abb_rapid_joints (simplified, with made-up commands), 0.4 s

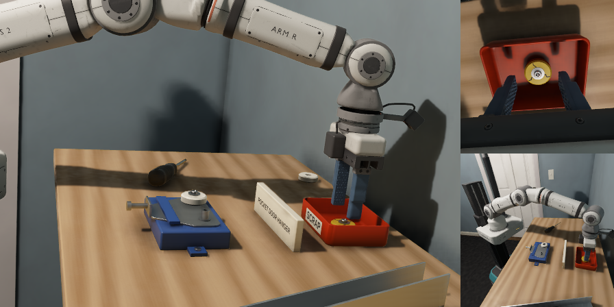R joints -4 63 41 0 76 -17, 800 50 47, 0 0 -100, 35 -94 0, 54. Torso joints 487. Base. Camera 718 -920 344, -11 96 -24, 99 14 10
MoveAbsJ [-3.8,63.1,41.0,0.0,76.0,-16.9], v10, fine, tool0;
g_MoveTo 53.7;
Set_torso [486.7];
Set_base [0.0,0.0,0.0];

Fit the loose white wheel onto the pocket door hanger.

MoveAbsJ [-9.1,57.3,44.8,0.7,75.9,-12.4], v300, fine, tool0;
Set_base [0.1,0.0,0.0];
